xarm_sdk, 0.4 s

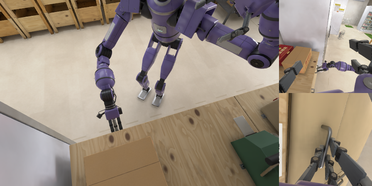R 729 39 70, 54 54 -64, -45 -46 -77, 11. L 427 260 731, 68 -65 -34, -56 -76 32, 128. Camera 883 263 1001, -44 -22 -87, -47 89 1
right.set_servo_cartesian([729.4, 39.1, 69.7, -129.9, -0.3, -44.8])
right.set_gripper_position(74)
left.set_servo_cartesian([427.1, 260.3, 731.4, 136.4, -62.1, 3.6])
left.set_gripper_position(850)

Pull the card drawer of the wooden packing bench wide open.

right.set_servo_cartesian([677.3, -13.8, 69.7, -129.9, -0.2, -44.9])
right.set_gripper_position(0)
left.set_servo_cartesian([426.0, 259.6, 731.9, 136.5, -62.2, 3.6])
